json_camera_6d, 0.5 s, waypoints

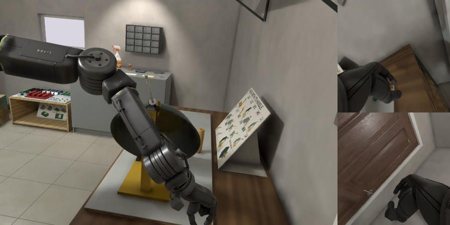R -368 35 -101, 43 89 -11, 65 -40 -65, 11, tips 14 23 91, 14 56 92, 5 36 62, -8 34 55, -17 33 50. L 78 271 614, -4 93 36, -96 6 -26, 9, tips 12 -24 104, 13 -54 105, 5 -37 62, -8 -33 56, -18 -33 50. Base. Camera 538, 8 -94 -33
{"right": {"position": [-0.368, 0.035, -0.101], "rotation": [0.622, -0.210, 0.755, 0.652, -0.396, -0.647], "gripper": 0.011, "thumb": [0.014, 0.023, 0.091], "index": [0.014, 0.056, 0.092], "middle": [0.005, 0.036, 0.062], "ring": [-0.008, 0.034, 0.055], "little": [-0.017, 0.033, 0.050]}, "left": {"position": [0.078, 0.271, 0.614], "rotation": [0.268, 0.353, -0.896, -0.962, 0.059, -0.265], "gripper": 0.009, "thumb": [0.012, -0.024, 0.104], "index": [0.013, -0.054, 0.105], "middle": [0.005, -0.037, 0.062], "ring": [-0.008, -0.033, 0.056], "little": [-0.018, -0.033, 0.050]}, "base": [0.000, 0.000, 0.000]}

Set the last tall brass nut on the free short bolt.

{"right": {"position": [-0.368, 0.035, -0.100], "rotation": [0.622, -0.210, 0.755, 0.651, -0.397, -0.647], "gripper": 0.011, "thumb": [0.014, 0.023, 0.091], "index": [0.015, 0.055, 0.092], "middle": [0.005, 0.036, 0.062], "ring": [-0.008, 0.034, 0.055], "little": [-0.018, 0.033, 0.050]}, "left": {"position": [0.114, 0.285, 0.691], "rotation": [0.447, 0.330, -0.831, -0.894, 0.142, -0.424], "gripper": 0.009, "thumb": [0.012, -0.024, 0.104], "index": [0.013, -0.054, 0.105], "middle": [0.005, -0.037, 0.062], "ring": [-0.008, -0.033, 0.056], "little": [-0.018, -0.033, 0.050]}, "base": [0.000, 0.000, 0.000]}
